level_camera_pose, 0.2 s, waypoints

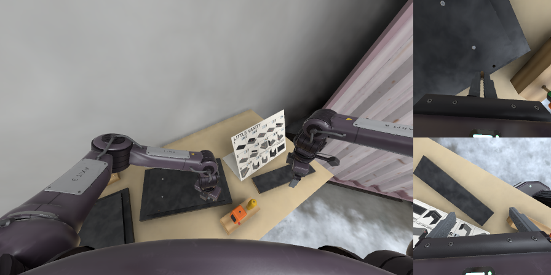R 382 568 270, 16 98 -8, -44 0 -90, 110. L 4 713 217, 0 100 0, 87 0 -49, 6. Base. Head 0 50. Camera 1571, 0 77 64, 100 0 0
R595642317516598492456500410110 L501678304500600500587500451006 B500500500 E500500

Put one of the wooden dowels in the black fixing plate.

L508678303501600500587499451001
